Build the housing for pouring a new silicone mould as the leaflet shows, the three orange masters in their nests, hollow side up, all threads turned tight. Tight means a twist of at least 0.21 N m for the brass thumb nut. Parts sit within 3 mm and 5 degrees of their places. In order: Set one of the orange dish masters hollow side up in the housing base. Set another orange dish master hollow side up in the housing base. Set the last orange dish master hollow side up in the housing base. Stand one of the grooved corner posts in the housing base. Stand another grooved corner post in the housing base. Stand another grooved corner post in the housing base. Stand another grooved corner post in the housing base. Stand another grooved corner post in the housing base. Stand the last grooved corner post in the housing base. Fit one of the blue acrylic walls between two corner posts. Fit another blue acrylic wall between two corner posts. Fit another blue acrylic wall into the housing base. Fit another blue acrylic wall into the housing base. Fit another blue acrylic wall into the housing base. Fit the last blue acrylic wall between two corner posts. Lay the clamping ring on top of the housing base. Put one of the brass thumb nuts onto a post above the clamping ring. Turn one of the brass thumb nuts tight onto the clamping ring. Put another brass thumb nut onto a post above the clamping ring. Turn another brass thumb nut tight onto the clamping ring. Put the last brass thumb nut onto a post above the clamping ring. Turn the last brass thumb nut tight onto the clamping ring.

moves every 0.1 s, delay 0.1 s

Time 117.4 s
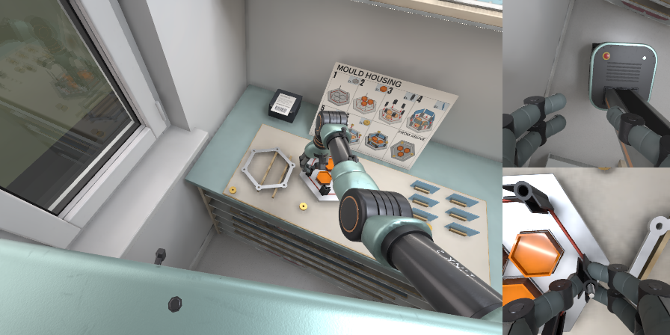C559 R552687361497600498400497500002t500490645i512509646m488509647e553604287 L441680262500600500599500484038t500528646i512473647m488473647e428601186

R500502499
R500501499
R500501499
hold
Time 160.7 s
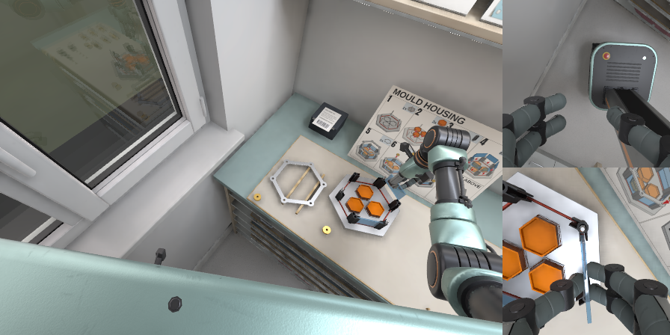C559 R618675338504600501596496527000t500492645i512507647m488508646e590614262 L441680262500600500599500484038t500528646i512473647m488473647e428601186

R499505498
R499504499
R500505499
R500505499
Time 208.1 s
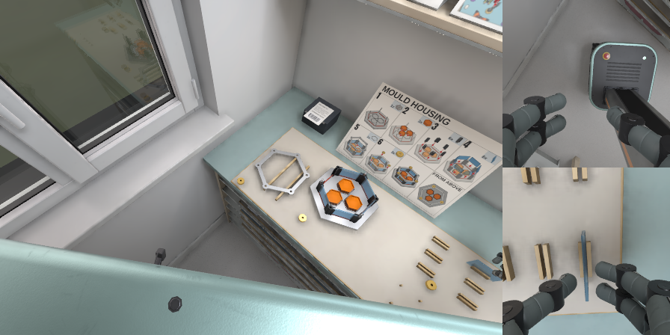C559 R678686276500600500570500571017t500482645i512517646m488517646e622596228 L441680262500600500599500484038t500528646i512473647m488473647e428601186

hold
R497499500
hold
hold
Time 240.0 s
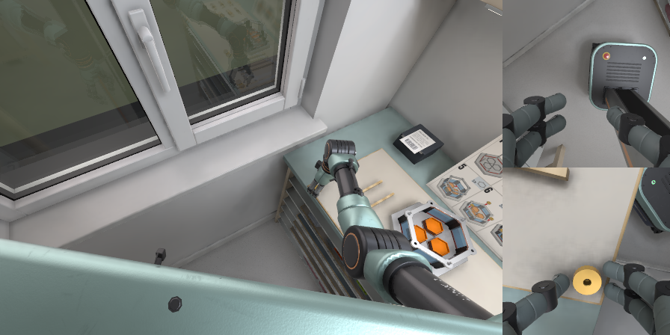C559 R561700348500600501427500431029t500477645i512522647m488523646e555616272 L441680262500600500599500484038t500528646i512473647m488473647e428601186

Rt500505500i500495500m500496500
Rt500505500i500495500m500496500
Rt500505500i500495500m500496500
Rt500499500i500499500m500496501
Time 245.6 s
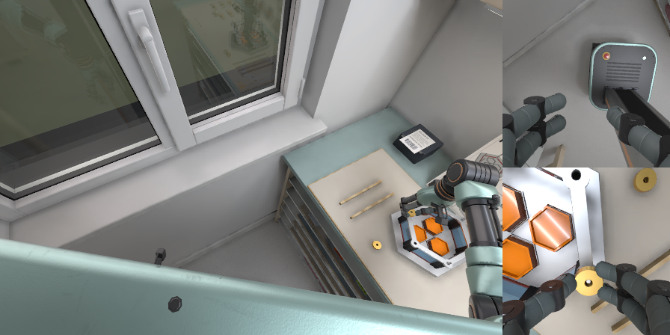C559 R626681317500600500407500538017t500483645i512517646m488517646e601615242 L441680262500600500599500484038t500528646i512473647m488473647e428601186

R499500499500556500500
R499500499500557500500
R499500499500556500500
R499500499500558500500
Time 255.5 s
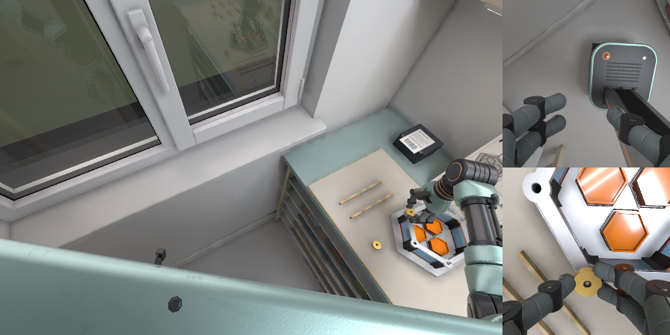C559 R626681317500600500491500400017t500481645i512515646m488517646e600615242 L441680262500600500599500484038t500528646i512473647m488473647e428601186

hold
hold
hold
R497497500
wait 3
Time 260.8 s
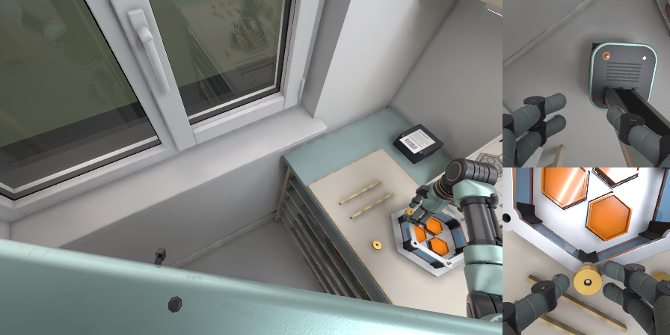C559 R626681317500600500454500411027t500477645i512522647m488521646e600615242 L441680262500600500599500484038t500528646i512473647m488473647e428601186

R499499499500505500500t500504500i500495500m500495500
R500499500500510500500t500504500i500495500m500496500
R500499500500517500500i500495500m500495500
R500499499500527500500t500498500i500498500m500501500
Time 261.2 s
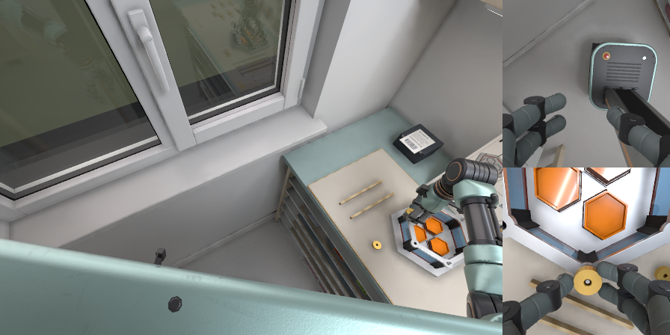C559 R626681317500600499441499419021t500480645i512517647m488519647e600615243 L441680262500600500599500484038t500528646i512473647m488473647e428601186

R500499499500537500500t500503499i500498499m500496499
R499499500500546499500t500507497i500496498m500493497
R499499500500554499500t500509497i500494497m500492497
R499499500501557500500t500509497i500493497m500492497
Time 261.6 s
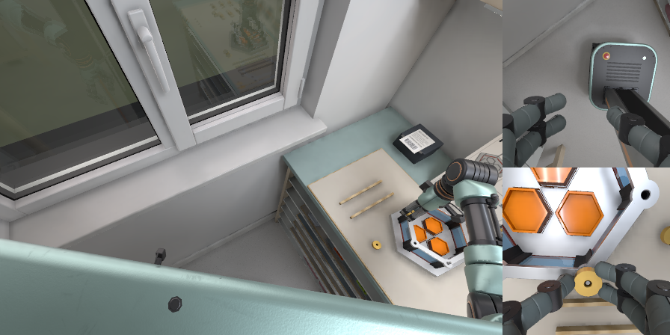C559 R626681317500600499404500470018t500481645i512516646m488518646e600615242 L441680262500600500599500484038t500528646i512473647m488473647e428601186

R499498500501557500500t500509497
R499498500500558500500m500492498
R499498500500558500500
R499498500500557500500
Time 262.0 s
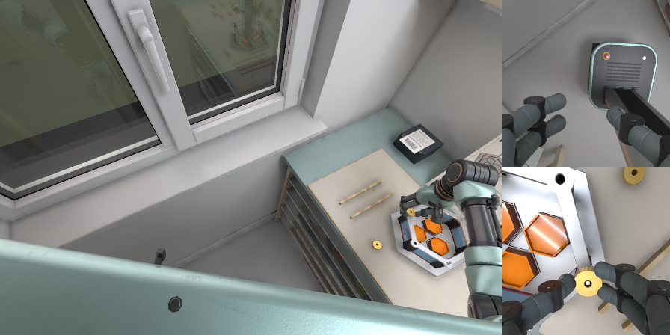C559 R626681317500600500414500551018t500482645i512516646m488517646e601615242 L441680262500600500599500484038t500528646i512473647m488473647e428601186

R499498500500557500500
R500498500500557500500
R499499500500558499500
R499499500500557499500
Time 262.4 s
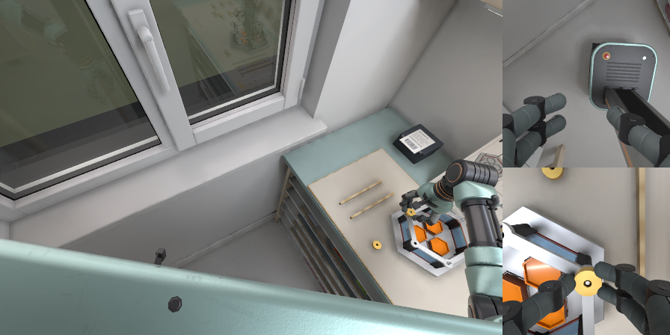C559 R625681317500600500480500598018t500481645i512515646m488517647e600615242 L441680262500600500599500484038t500528646i512473647m488473647e428601186

R500498499500557500500
R500498499500558500500
R500499499500558500500
R499498499500558500500
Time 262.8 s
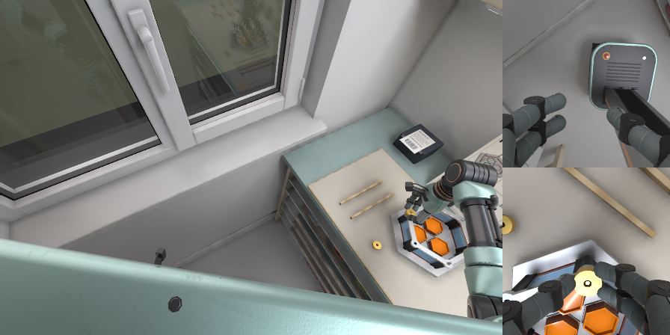C559 R625681317500600500559500581018t500481645i512515646m488517647e600615241 L441680262500600500599500484038t500528646i512473647m488473647e428601186

R499498499500557500500
R499499499500558500500
R499499499500557500500
R499498499500557500500
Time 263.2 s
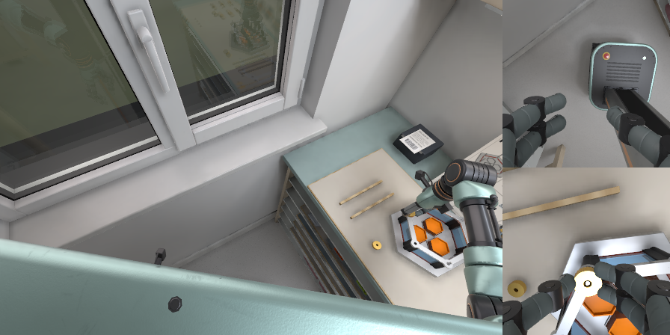C559 R625681317500600500599500511018t500482645i512515646m488517647e600615242 L441680262500600500599500484038t500528646i512473647m488473647e428601186

R499498499500557500500
R499499499500558500500
R499498499500557500500
R499498499500558500500
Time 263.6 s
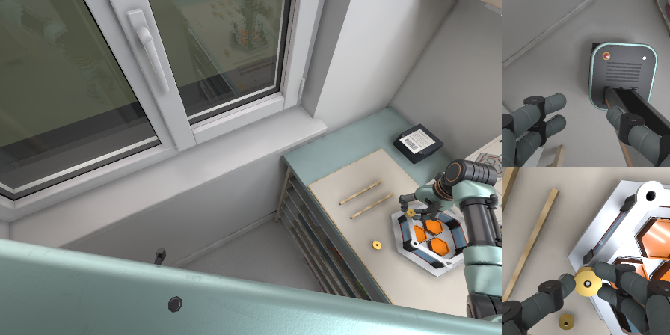C559 R625681317500600500582500442018t500482645i512515646m488517647e600615242 L441680262500600500599500484038t500528646i512473647m488473647e428601186

R499498499500558500500
R499498499500557500500
R499498499500553500500
R499498500500534500500
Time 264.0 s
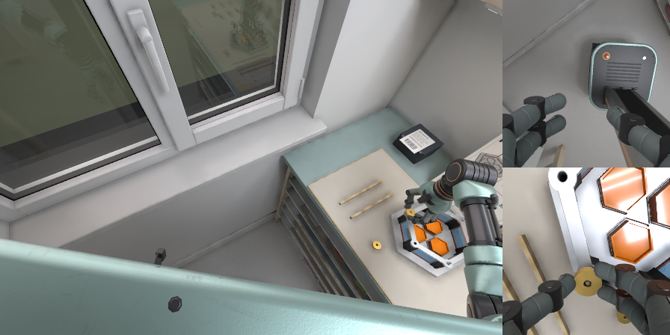C559 R625681317500600500503500400018t500482645i512515646m488517647e600615242 L441680262500600500599500484038t500528646i512473647m488473647e428601186

hold
R498498500500502500500
hold
Rt500507498i500496499m500494498
R498497500500499500500t500502499i500498499m500498499
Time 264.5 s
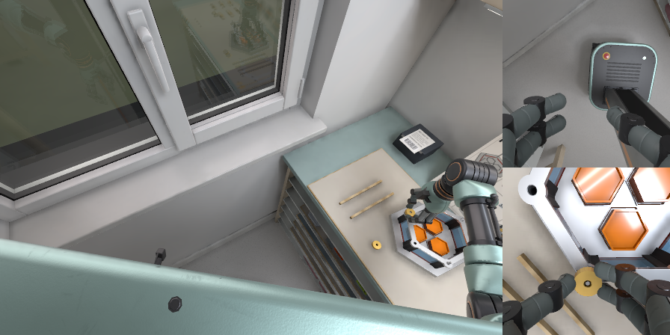C559 R625681317500600500491500400018t500482645i512516646m488517647e600615242 L441680262500600500599500484038t500528646i512473647m488473647e428601186

R498496500500497499500t500499500i500501500m500501500
R498496500500493499500t500498500i500502500m500502500
R498495499500486500500t500497500i500503500m500503500
R498495499500469500500t500495500i500504500m500504500
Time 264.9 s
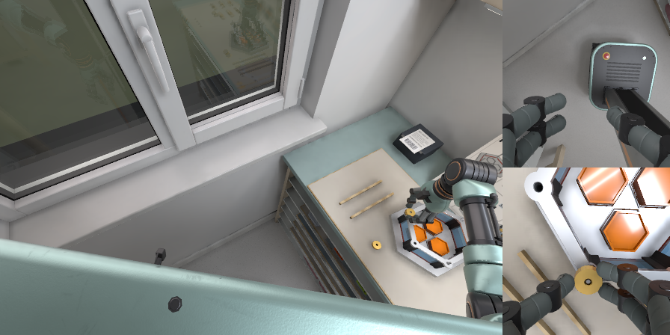C559 R625680317500600500502500400022t500480645i512519646m488520647e600615242 L441680262500600500599500484038t500528646i512473647m488473647e428601186

R499497499500453500500i500506500m500505500
R499499499500445500500i500505500
R499499499500443500500
R499499499500443500500t500499500
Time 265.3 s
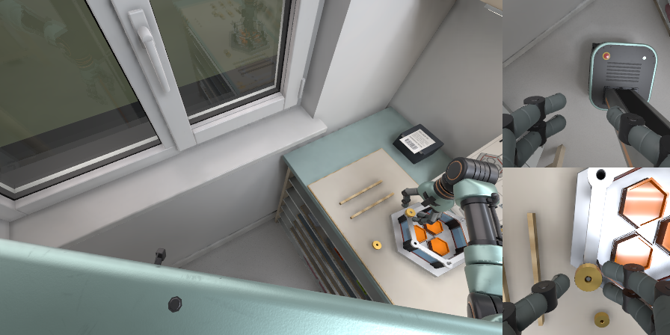C559 R625680317500600500569500427031t500475645i512524646m488524647e600615242 L441680262500600500599500484038t500528646i512473647m488473647e428601186

R499499498500443500500
R499499498500444500500
R499499498500443500500
R500499499500443500500
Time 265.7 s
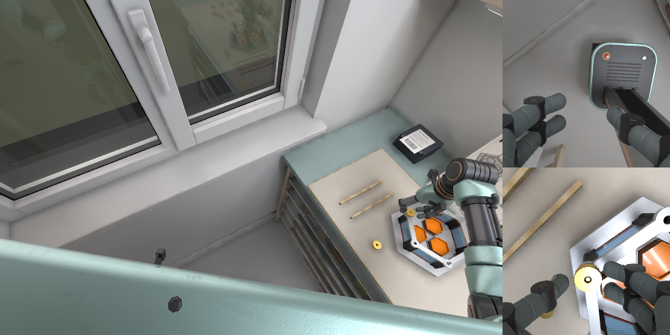C559 R625680317500600500600500501032t500475645i512524646m488524647e601615242 L441680262500600500599500484038t500528646i512473647m488473647e428601186

R500499499500442500500
R500499499500442500500
R499499499500443500500
R500499499500443500500
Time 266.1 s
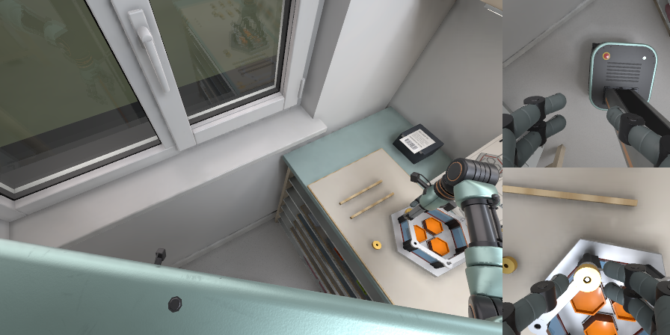C559 R625680317500600500566500575032t500475645i512524646m488524647e601615241 L441680262500600500599500484038t500528646i512473647m488473647e428601186

R500499499500444500500
R500499499500444500500
R500498499500443500500
R500498499500443500500
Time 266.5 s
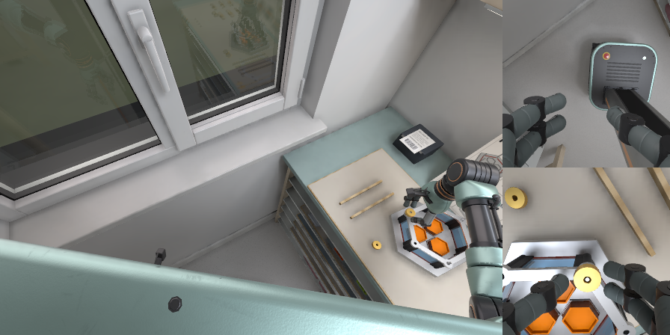C559 R625680317500600500491500600032t500475645i512524646m488524647e601615241 L441680262500600500599500484038t500528646i512473647m488473647e428601186

R500499499500443500500
R500499500500443500500
R500499500500443500500
R499499500500444500500
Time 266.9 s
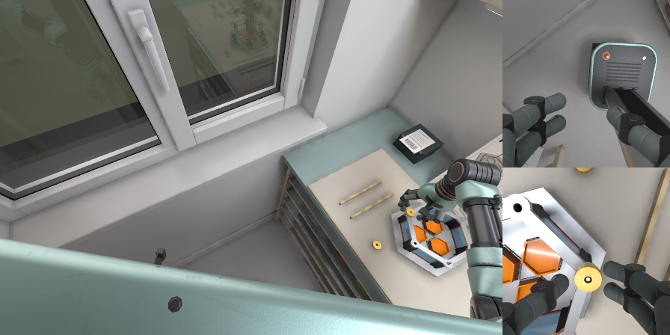C559 R626679317500600500427500568032t500475645i512524646m488524647e601615241 L441680262500600500599500484038t500528646i512473647m488473647e428601186

R499499500500443500500
R499499501500444500500
R500499500500442500500
R499500500500443500500
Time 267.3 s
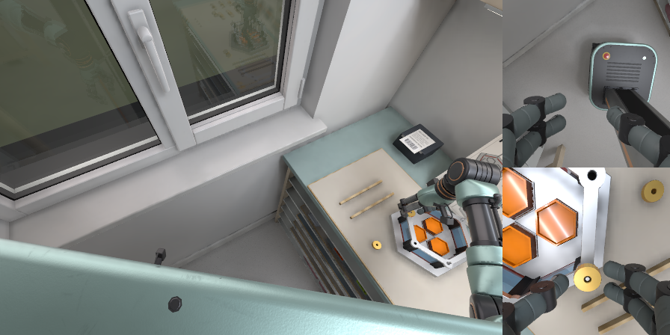C559 R626680317500600500402500482032t500475645i512524646m488524647e601615242 L441680262500600500599500484038t500528646i512473647m488473647e428601186

R499500500500443500500
R499502500500444500500
R499503500500448500500
R498501500500466500500
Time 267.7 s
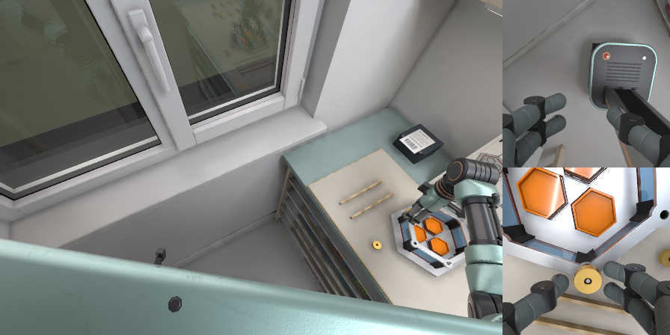C559 R626681317500600499444499417032t500475645i512524646m488524647e600615243 L441680262500600500599500484038t500528646i512473647m488473647e428601186

R499499500501487500500
hold
hold
R499499499t500503501i500496501m500495500
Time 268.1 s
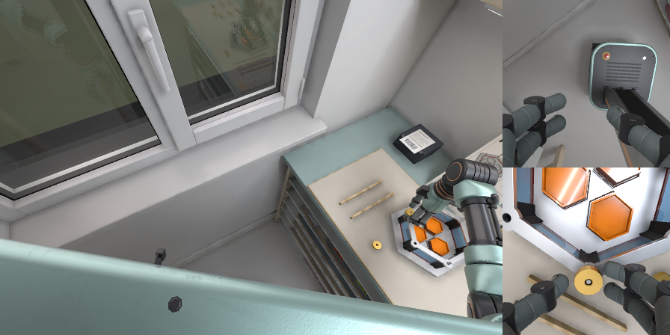C559 R626681317500600500454500411032t500475645i512524646m488524647e600615242 L441680262500600500599500484038t500528646i512473647m488473647e428601186

R499500499500501500500t500504501m500494500
R499500499500503500500i500495500
R499499499500505500500t500505500i500494500m500494500
R499499499500510499500t500506500i500494500m500494500
R499499499500517499500t500506500i500494500m500499500
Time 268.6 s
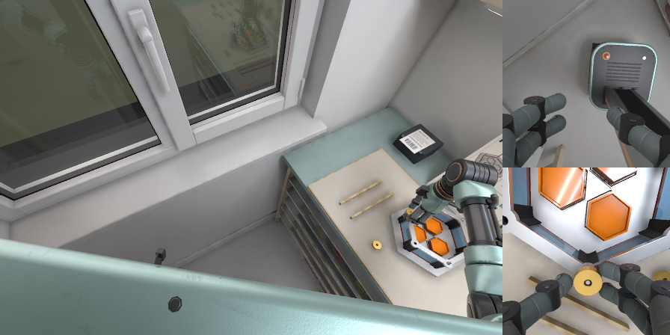C559 R626681317500600500450500414022t500479646i512519647m488519647e600615242 L441680262500600500599500484038t500528646i512473647m488473647e428601186

R499499500500528500500t500502499i500499499m500497499
R500499499500537500500t500505498i500496499m500494498
R500499499500546500500t500509496i500494497m500491497
R500499499500553500500
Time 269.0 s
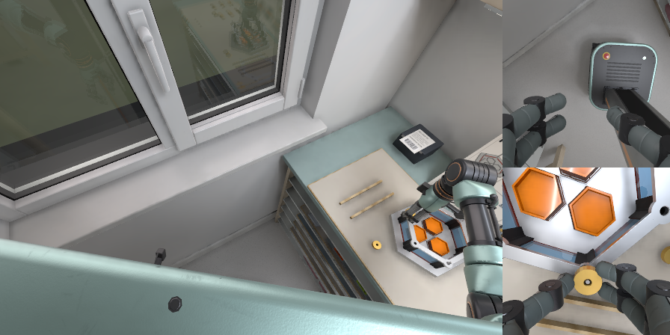C559 R626681317500600500418500443019t500481646i512517647m488518647e600615242 L441680262500600500599500484038t500528646i512473647m488473647e428601186

R500499499500557500500
R499498499500558500500
R499498499500557500500i500494498
R499499499500557500500
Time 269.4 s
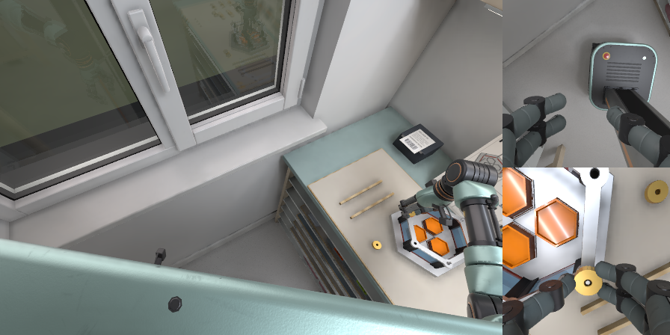C559 R626681317500600500402500522018t500482645i512516646m488517647e600615242 L441680262500600500599500484038t500528646i512473647m488473647e428601186

R499498499500558500500
R499498499500557500500t500509497m500492497
R499499499500558500500i500493498
R499498499500557499500
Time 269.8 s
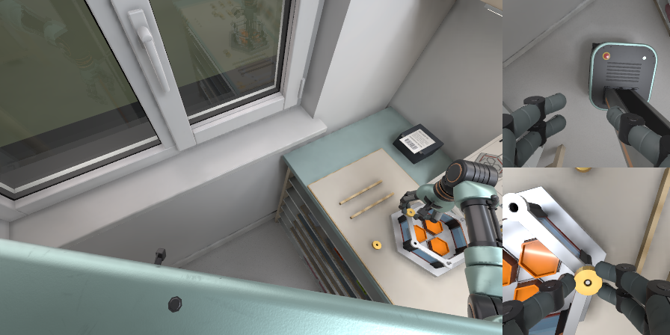C559 R626681317500600500450500587018t500482645i512516646m488517647e600615242 L441680262500600500599500484038t500528646i512473647m488473647e428601186

R498498499500558499500
R498499499500557500500t500510496m500492497
R499498500500557500500
R499498500500557500500
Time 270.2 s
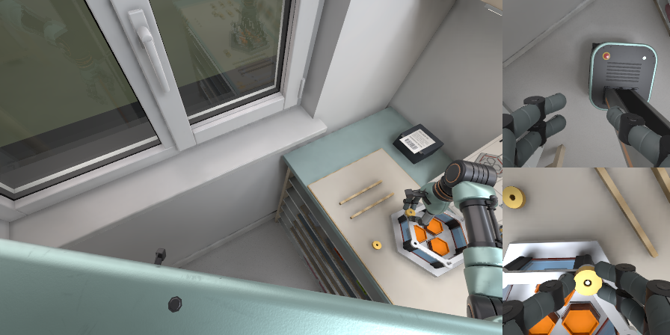C559 R625681316500600500531500595018t500482645i512516647m488517647e600615242 L441680262500600500599500484038t500528646i512473647m488473647e428601186

R499498500500558500500m500491497
R499498500500558500500t500511496i500493497
R499498500500558500500
R499498500500558499500i500492497
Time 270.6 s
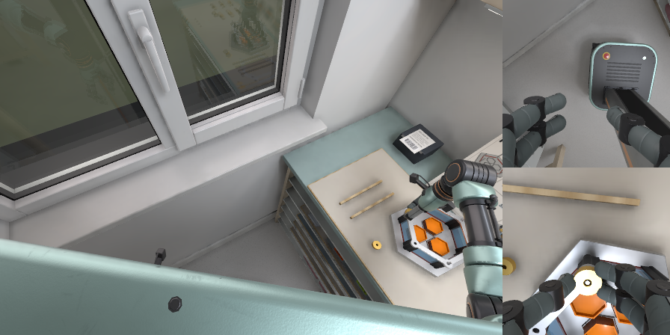C559 R625681317500600499591501541017t500482645i512516646m488517647e600615242 L441680262500600500599500484038t500528646i512473647m488473647e428601186

R499498500500558499500
R499498500500558499500
R499498500500557500500
R499498500501557500500
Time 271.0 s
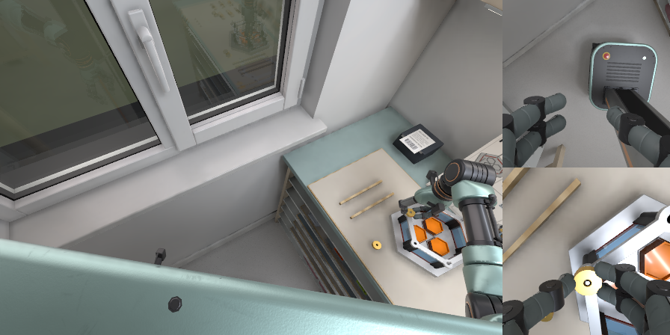C559 R625681317500600499592500460017t500482645i512516646m488517647e600615242 L441680262500600500599500484038t500528646i512473647m488473647e428601186

R500498500500557500500
R500498500500557500500
R500498500500559499500
R500498500500553499500
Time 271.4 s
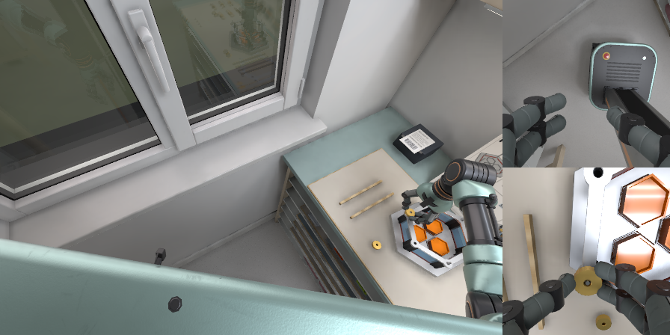C559 R625681317499600500532500405017t500482645i512516646m488517647e600615242 L441680262500600500599500484038t500528646i512473647m488473647e428601186

R499498500500534500500
R499498500500513500500
hold
hold
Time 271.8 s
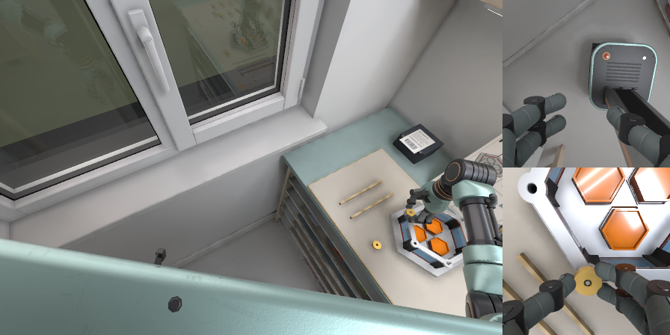C559 R625681317500600500491500400017t500482645i512516646m488517647e600615243 L441680262500600500599500484038t500528646i512473647m488473647e428601186

hold
hold
R499497499500499500500t500505498i500496499m500495499
R499496499500497500500t500499500i500499500m500499500
R499495500500493500500t500498500i500501500m500501500
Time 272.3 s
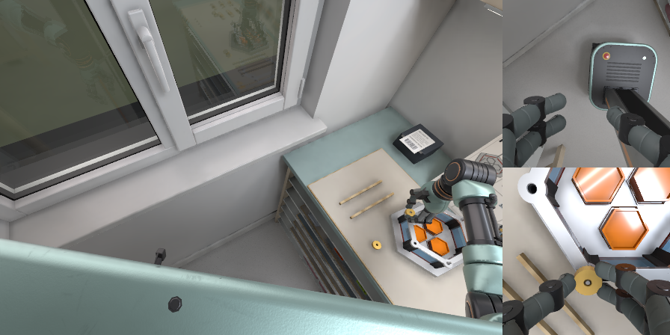C559 R625681317500600500493499400019t500481646i512517647m488518647e600615242 L441680262500600500599500484038t500528646i512473647m488473647e428601186

R499495500500485500500t500498500i500503500m500503500
R499495499500469500500t500497499i500504499m500504499
R499496499500453500500t500494500i500506499m500506499
R498498499500445500500t500495500
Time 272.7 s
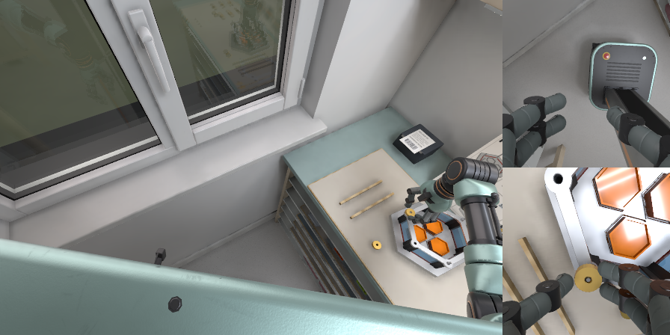C559 R625680317500600500535500406026t500478645i512521646m488522647e601615243 L441680262500600500599500484038t500528646i512473647m488473647e428601186

R499500499500444500500i500504500m500503500
R499500498500443500500
R499499498500443500500
R498498498500443500500
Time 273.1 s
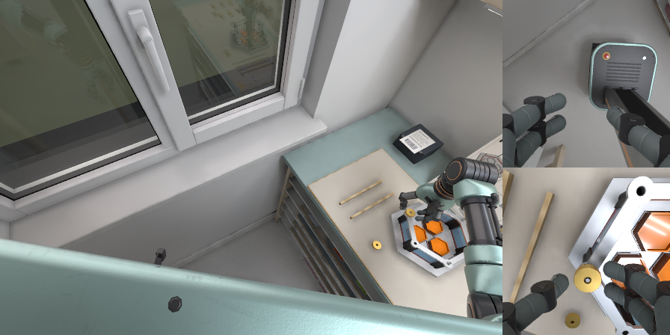C559 R625680317500600500592500462033t500474645i512524646m488525647e600615242 L441680262500600500599500484038t500528646i512473647m488473647e428601186

R499499498500443500500
R499499498500444500500
R500499499500443501500
R500499499500442501500
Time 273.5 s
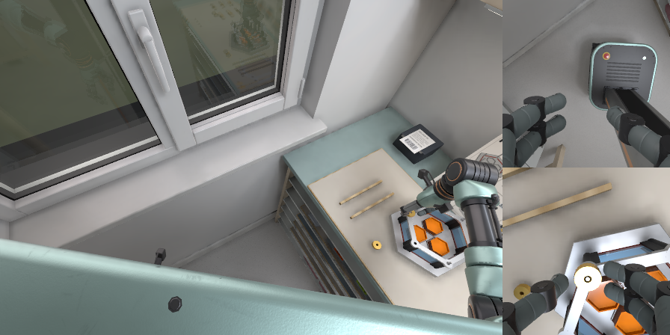C559 R625680317500600500591500541033t500474645i512524646m488525647e601615241 L441680262500600500599500484038t500528646i512473647m488473647e428601186

R500499499500443500500
R499499499500444500500
R499499499500444500500
R500498499500442500500
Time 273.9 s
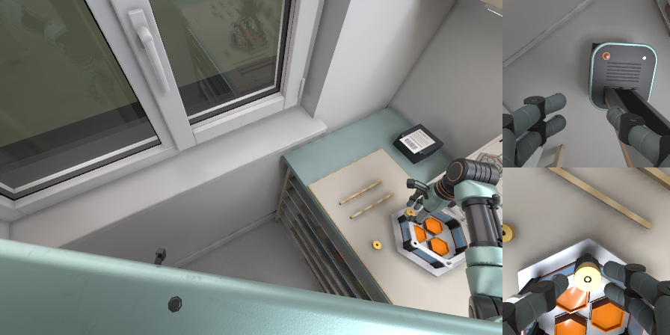C559 R625680317500600500532500595033t500474645i512524646m488525647e601615241 L441680262500600500599500484038t500528646i512473647m488473647e428601186

R500498499500442500500
R500499500500443500500
R500499500500443500500
R500499500500443500500
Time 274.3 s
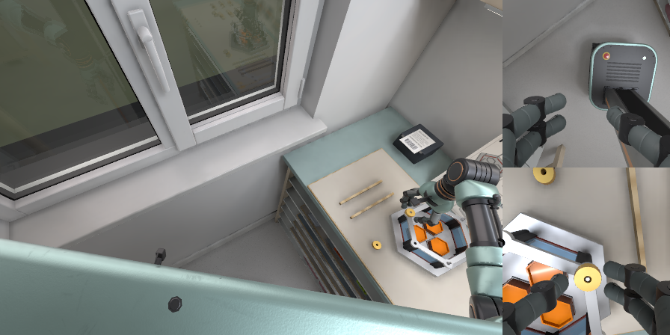C559 R626680317500600500450500587033t500474645i512524646m488525647e601615242 L441680262500600500599500484038t500528646i512473647m488473647e428601186

R500499500500444500500
R500499500500443500500
R500499500500443500500
R499499500500444500500
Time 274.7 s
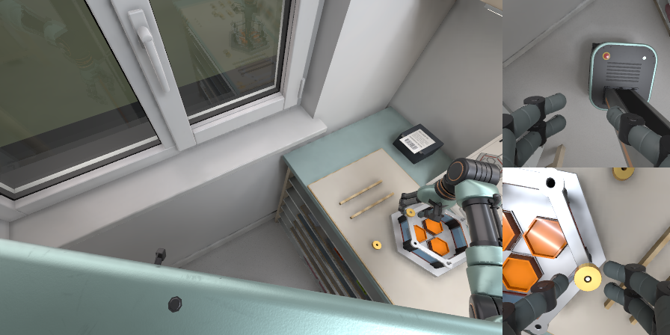C559 R626680317500600500403500524033t500474645i512524646m488525647e601615242 L441680262500600500599500484038t500528646i512473647m488473647e428601186

R499499500500443500500
R499499500500444500500
R499500500500443500500
R499502500500444500500
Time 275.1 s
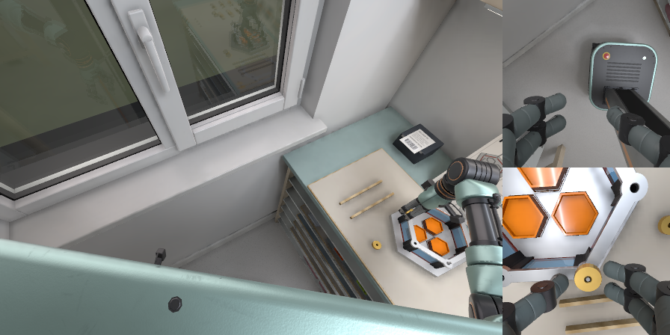C559 R626680317500600500412500452033t500474645i512524646m488525647e601615242 L441680262500600500599500484038t500528646i512473647m488473647e428601186

R499503500500448500500
R499501500500466500500
hold
R499499499500498500500
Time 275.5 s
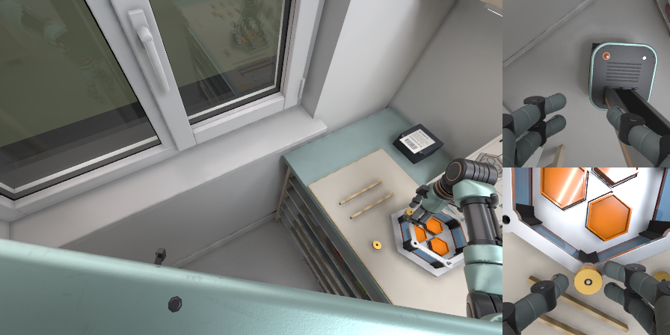C559 R626681317500600500455500411033t500474645i512524646m488525647e600615242 L441680262500600500599500484038t500528646i512473647m488473647e428601186

hold
Rt500504500i500497500m500496500
Rt500505500i500496500m500495500
R499500500500501500500m500495500
R499500500500503500500t500505500i500496500m500495500
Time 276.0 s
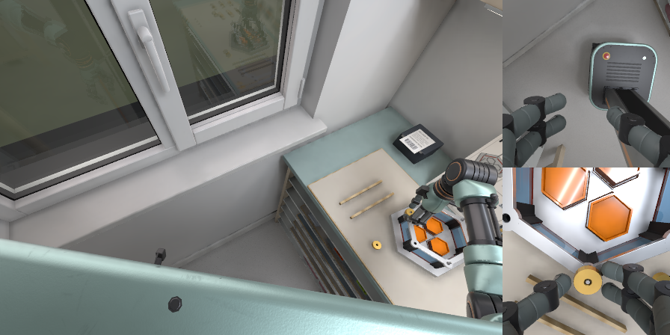C559 R626681317500600500454499411025t500479645i512521646m488521647e600615243 L441680262500600500599500484038t500528646i512473647m488473647e428601186

R499499500500505500500t500505500i500496500m500495500
R499499499500511500500t500505500i500496500m500495500
R499499499500518500500t500501500i500501500m500499500
R500499499500527500500t500506498i500497499m500495498
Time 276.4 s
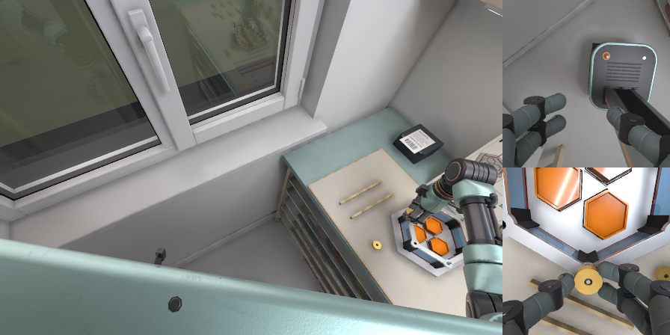C559 R626681317500600500441499420021t500481646i512519647m488518647e600615243 L441680262500600500599500484038t500528646i512473647m488473647e428601186

R500499499500536500500t500512495i500493497m500491496
R500499498500547499500t500516493i500489496m500488495
R500499498500554499500
R499499498500556500500m500488496
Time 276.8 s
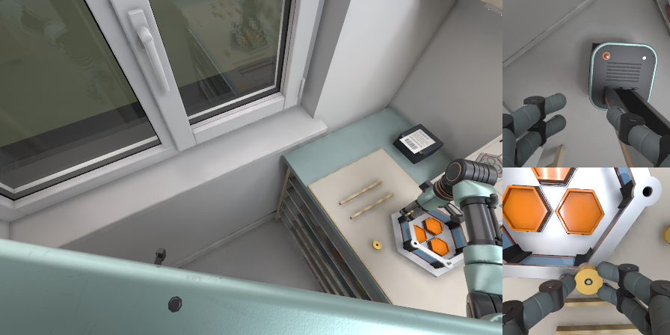C559 R626681317500600500404500471018t500482645i512518646m488517646e600615242 L441680262500600500599500484038t500528646i512473647m488473647e428601186

R499498498500557500500
R499498498500558500500
R498498498500557500500
R498498498500558500500
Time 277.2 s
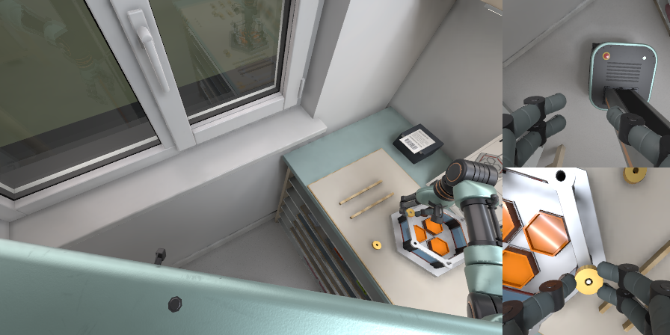C559 R626681317500600500414500551018t500482645i512518646m488517646e600615242 L441680262500600500599500484038t500528646i512473647m488473647e428601186

R498498499500557499500
R498498499500558499500
R497498499500558500500
R498498500500558500500
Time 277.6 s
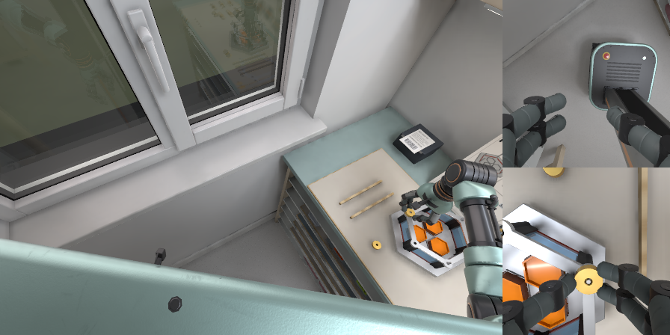C559 R626681316500600500480500598018t500482645i512518646m488517646e600615242 L441680262500600500599500484038t500528646i512473647m488473647e428601186

R498498500500557500500
R498498500500557499500
R498498500500557499500
R498498501500558500500
